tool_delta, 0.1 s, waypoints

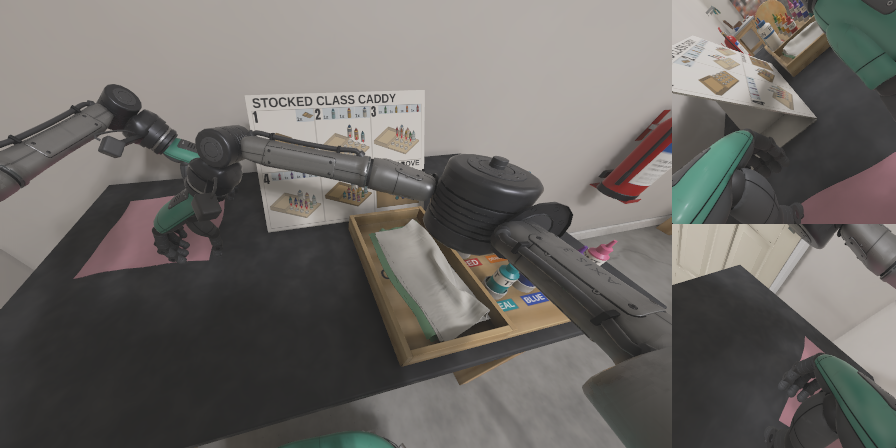R -247 335 265, -1 100 1, -98 0 -21, 45, tips 15 17 125, 21 77 125, 4 77 125, -13 77 122, -28 79 109. L -279 332 439, 1 100 1, -98 1 -21, 45, tips 15 -17 125, 21 -77 126, 4 -76 125, -12 -78 121, -27 -79 110. Base. Head -9 31. Camera 400, 2 69 72, 100 -3 0

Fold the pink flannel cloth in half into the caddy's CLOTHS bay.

R498503503500500501499t500501500i500499500m500499500l500500500 L497504503501500500499t500500500i500500500m500500500r500500500l500500500 B519531502 E496501
